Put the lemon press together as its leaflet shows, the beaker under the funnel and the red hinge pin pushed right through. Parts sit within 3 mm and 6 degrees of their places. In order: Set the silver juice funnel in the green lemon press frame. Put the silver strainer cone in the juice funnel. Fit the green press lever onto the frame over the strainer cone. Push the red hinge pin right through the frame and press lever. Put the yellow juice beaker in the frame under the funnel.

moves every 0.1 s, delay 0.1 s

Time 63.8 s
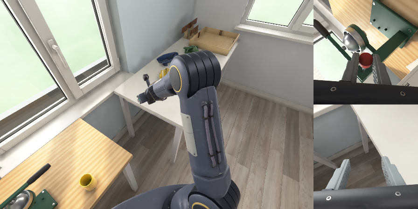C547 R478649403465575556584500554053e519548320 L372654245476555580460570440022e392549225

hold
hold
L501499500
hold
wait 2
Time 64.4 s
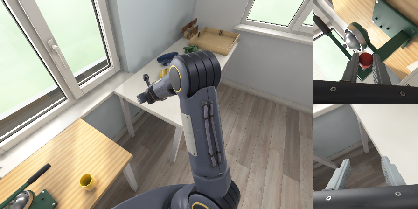C547 R478649403465575556584500554053e519548320 L372654246475554581461571441022e391549225

L501499500
L500499501
L499499502
L498499503
L497499503
L497499503
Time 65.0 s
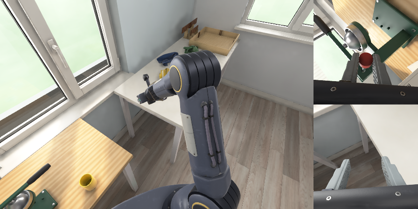C547 R478649403465575556584500554053e519548320 L371654247475554581461571441022e391549226

L496499503
L496499503
L496499503
L497499502
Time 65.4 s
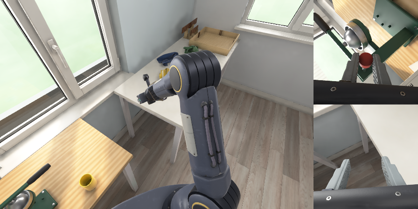C547 R478649403465575556584500554053e519548320 L369654249475554581461571441022e392549226

L497499502
L496499503
L496499503
L496499503
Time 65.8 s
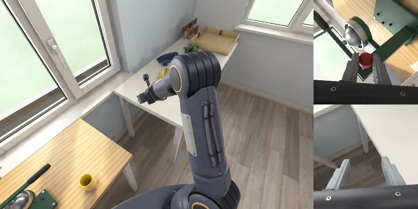C547 R478649403465575556584500554053e519548320 L367654250475554581461571441022e392549227

L496499502
L496500502
L497500502
L497499503
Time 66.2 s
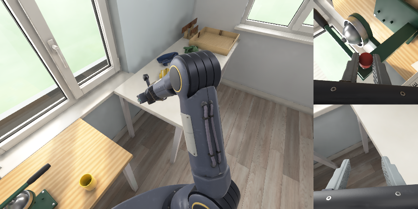C547 R478649402465575556584500554053e519548320 L365654251475554581461571441022e391549228

L496499503
L496499503
L496499502
L496499502
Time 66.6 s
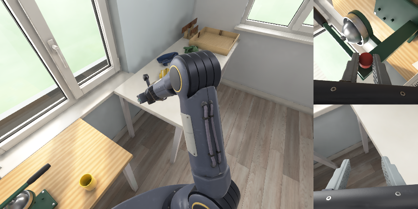C547 R478649402465575556584500554053e519548320 L363654253475554581461571441022e391549228

L496499503
L497499503
L497499502
L497499502
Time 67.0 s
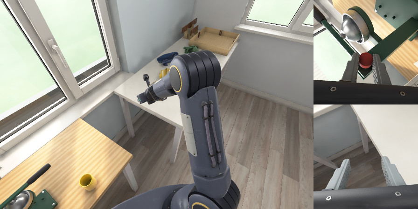C547 R478649402465575556584500554053e519548320 L361654254475554581461571441022e391549229

L498499501
hold
hold
L500499500500500501518
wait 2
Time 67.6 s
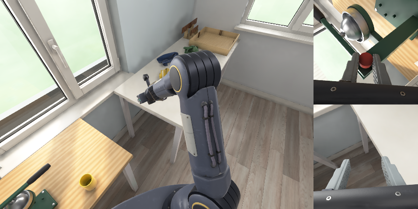C547 R478649403465575556584500554053e519548320 L360654255475554581461570441022e391549229

hold
hold
hold
hold
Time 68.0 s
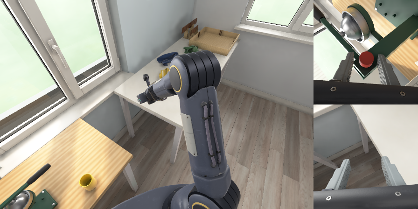C547 R478649402465575556584500554053e519548320 L360654255475554581461570441040e391549229

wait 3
R496499495500498501535 L502497495
R490499489501497501500 L504494490
R484500483501495502500 L505491484
R480500478501492503500 L505489480
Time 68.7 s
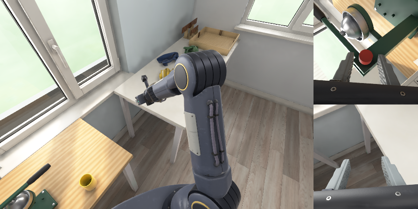C547 R474649398461574555582500558053e525548322 L361652251475554581461570441040e392548228

R473499473502490504500e541510518 L503488473
R465497467502488505500e531513517 L501489464500500499500
R459496461502487505500 L498492460
R460497459503486505500 L495496463
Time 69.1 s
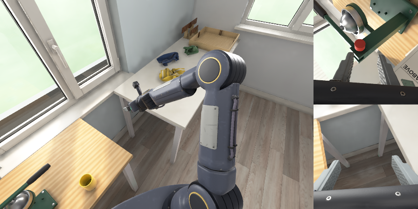C547 R459649385448570549571503571088e539553329 L361647237476554580461571441040e392548225

R464498457503486506500 L495498471
R467498454502486506500 L496499480
R471497452502486505500 L498499489
R473498449502486505500 L500500495
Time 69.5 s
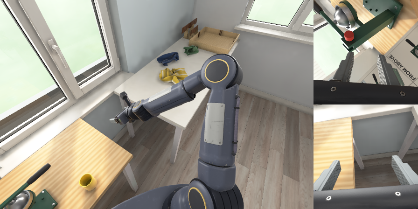C547 R444648365434564539554504584088e543560336 L359647228476554581461571441040e389552223

R478501449502486506500
R482505450502486506500
R486511450502486505500
R489516451502486505500
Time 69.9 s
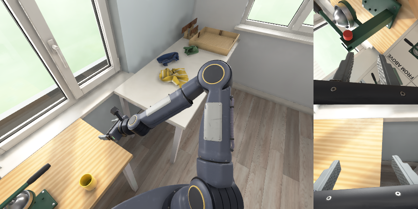C547 R436650344422557526535505593088e543571344 L359647227476554581461571441040e389552222

R494523451502486505500
R497528452503486505500
R499530452503486506500
R499530453502486506500
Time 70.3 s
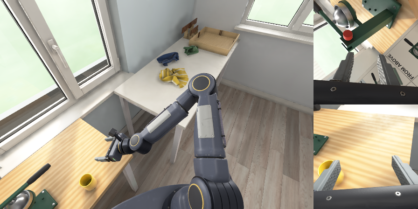C547 R433662323414550512515503599088e540593354 L359647227476554581461571441040e389552222

R499528455502487505500
R499526460502488504500e488543505
R499521468501490503500e490533502 L501499499
R499516477501493502500
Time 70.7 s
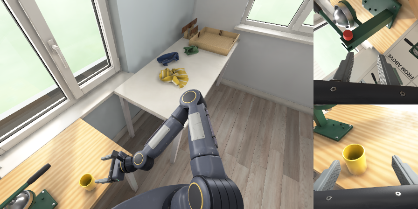C547 R432674306411545497497501600088e536614357 L359647227476554581461571441040e389552222

R500510486501496501500
R500504493500498501500
hold
R501500500
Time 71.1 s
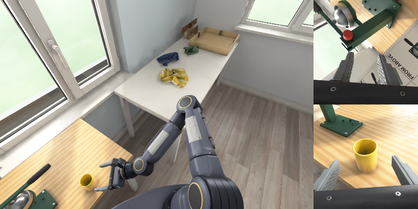C547 R432676302410543494493500600088e535619356 L359647227476554581461571441040e388552222

hold
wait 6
R499501500500500500486
R495503499
R489506498
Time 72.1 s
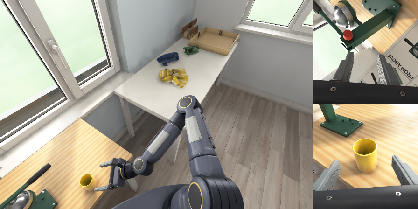C547 R431677303410544494493500600088e533620356 L359647227476554581461571441040e388552222

R484509498
R481511497
R480511497
R481510498
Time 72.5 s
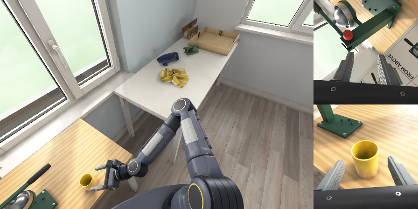C547 R423681302410544494493500600074e526624355 L359647227476554580461571441040e389552222

R484508498
R487506498
R491504498
R494502499
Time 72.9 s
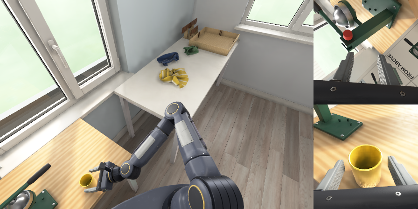C547 R416685301410544494493500600074e520627354 L359647227476554581461571441040e389552222

R497501499
R499500500
hold
hold
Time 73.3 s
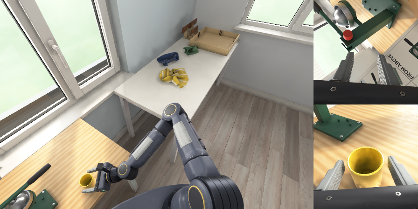C547 R415686301410544494493500600074e519628354 L359647227476554581461571441040e389552222

R501499499500500500460
R501500499500500500460
R501500500500500500460
hold
R501499500501500500460
R501499499501500500460
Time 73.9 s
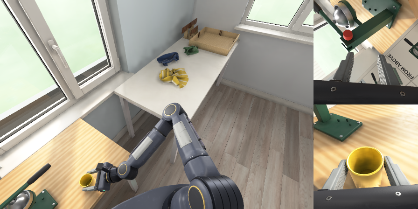C547 R415686301410544494493500600056e519628354 L359647227476554581461571441040e389552222

R501499499500500500490
R501499499500500500490
R501499500500500500490
hold
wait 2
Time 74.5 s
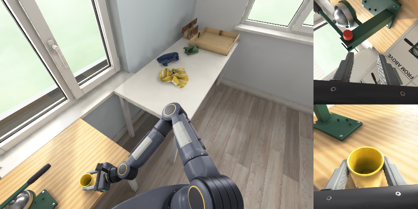C547 R415686301410544494493500600055e519627354 L359647227476554581461571441040e389552222

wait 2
R501496499
R499492498500499500500
R493489493500498500500
R486488488500496501500
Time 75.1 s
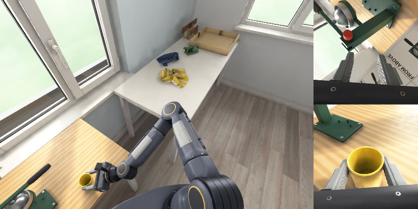C547 R413683300411544493492500600055e517625353 L359647227476554581461571441040e389552222

R476490481500493501500
R467492475500491500500e463485489
R462495471500490500500
R461497470500489500500
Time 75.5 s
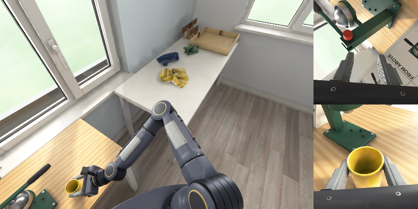C547 R399680290412544482480500598055e502620349 L359647227476554581461571441040e389552222

R467498475500490500500
R475499481500493500500
R484499488500496501500
R492499493500498501500
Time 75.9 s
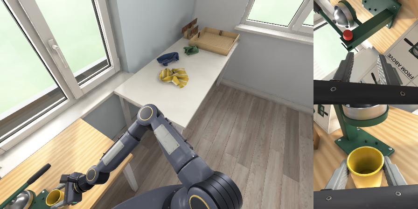C547 R387680282415544472469500595055e492619343 L359647227476554581461571441040e389552223

R497499497
hold
hold
hold
R498499498
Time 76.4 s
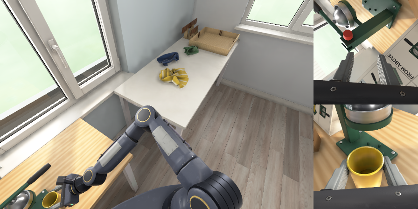C547 R386680281415544471468500595055e491620342 L359647227476554581461571441040e389552223

R493499496
R487500493
R482501492
R478501490
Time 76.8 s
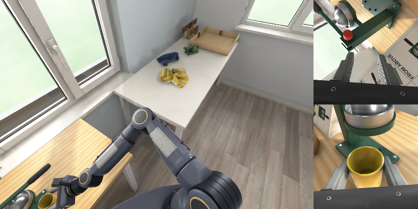C547 R381681278415544471468500595055e486620339 L359647227476554581461571441040e389552223

R476500490
R477500493
R479500496
R482500500
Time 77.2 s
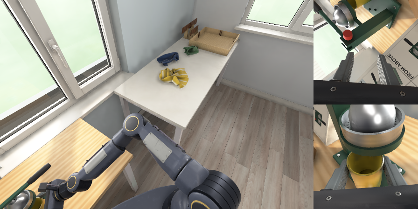C547 R370681276415544471468500595055e478620332 L359647227476554581461571441040e389552223

R486500501
R490500502
R494500501
R497501501
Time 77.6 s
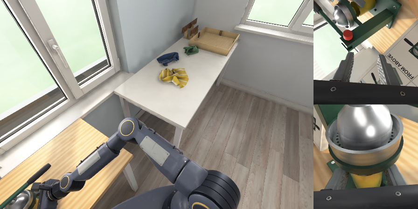C547 R365682276415544471468500595055e475621329 L359647227476554581461571441040e389552223

R500501500
R501501500
hold
hold
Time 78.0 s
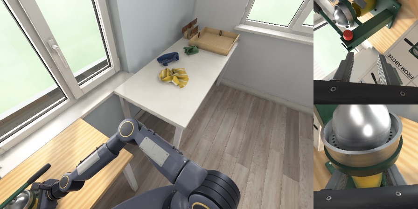C547 R364683276415544471468500595055e475622329 L359647227476554581461571441040e389552223

R501499499500499500516
hold
hold
hold
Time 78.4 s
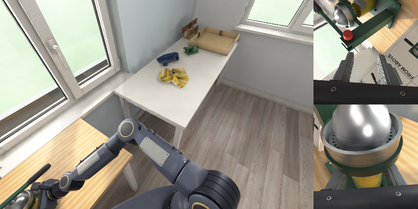C547 R364683276415544471467500595065e475622329 L359647227476554581461571441040e389552223

hold
hold
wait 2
R506498501
R511498503
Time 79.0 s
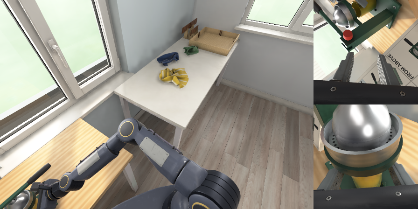C547 R365683276415544471467500595071e476622329 L359647228476554581461571441040e389552223

R518496506
R525494508
R530489510e521487520
R533484510500501500500
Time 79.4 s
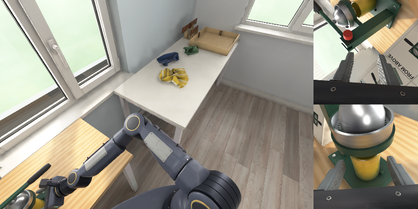C547 R375680280415544471468500595071e483619336 L359647227476554581461571441040e389552223

R533478510
R530474509
R526472508
R520475506
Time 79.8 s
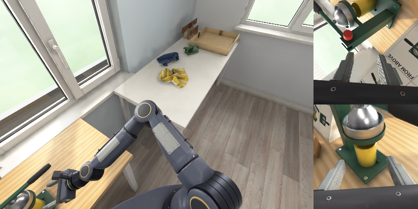C547 R388670284415544472469500595071e493609344 L359647227476554581461571441040e389552222

R514482504
R510487502
R505493500
hold
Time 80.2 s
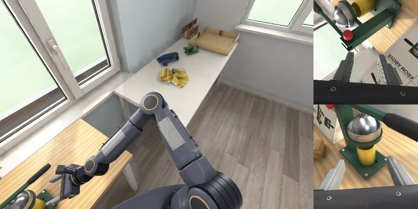C547 R392664286415544472469500595071e497603345 L359647227476554581461571441040e389552222

hold
hold
hold
hold
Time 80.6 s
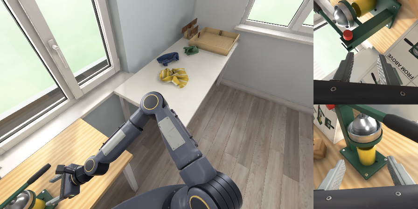C547 R392664285415544472468500595071e497603345 L359647227476554581461571441040e389552222

hold
hold
hold
hold
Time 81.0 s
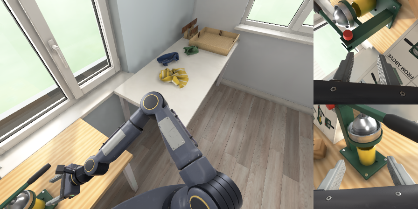C547 R392664285415544472468500595071e497603345 L359647227476554581461571441040e389552222

done
